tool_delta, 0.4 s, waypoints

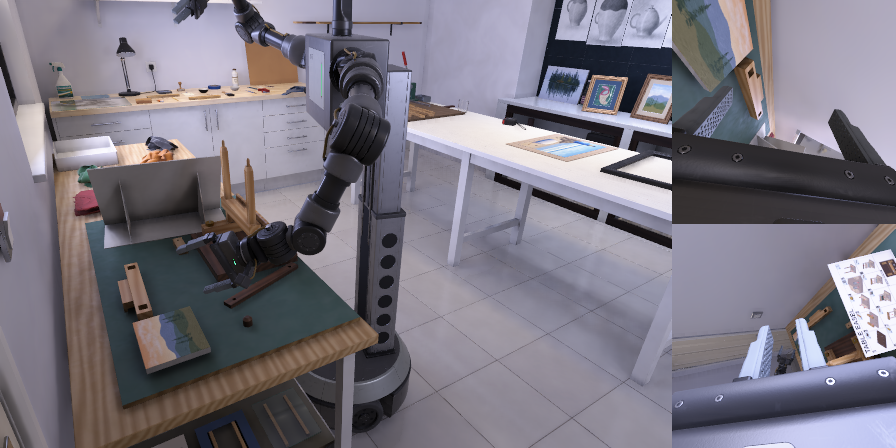R -533 18 1638, -42 51 -75, -16 77 61, 28. L -314 541 872, -92 38 5, -38 -92 -6, 110. Base. Camera 736, 1 43 90, 100 -1 0

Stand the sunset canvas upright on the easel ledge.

R500500500 L531404507477498509501 B500500500
